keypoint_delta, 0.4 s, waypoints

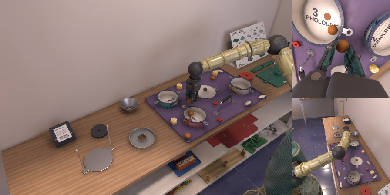R 270 987 1146, 0 100 0, -58 0 81, 33. Base. Camera 1087, -2 65 76, 100 3 0

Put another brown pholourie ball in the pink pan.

R487495384503500505501501491 B500500500
